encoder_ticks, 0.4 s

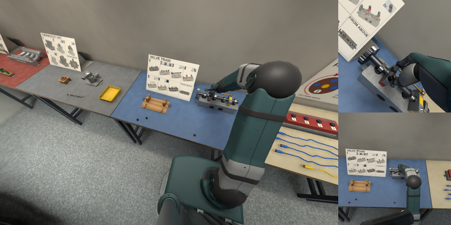R joints -2 33 107 3 0, 645 35 135, 0 0 -100, 100 4 0, 0, tips 6 39 124, 24 54 125, 6 44 70. Torso joints 702. Base. Camera 7 191 780, 52 14 -84, 26 -97 0
2026,2421,3266,2086,2046,0,6,39,124,24,54,125,6,44,70,702,0,0,2048

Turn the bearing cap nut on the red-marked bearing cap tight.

2026,2422,3265,2086,2046,0,17,46,122,20,47,122,6,44,69,702,0,0,2048
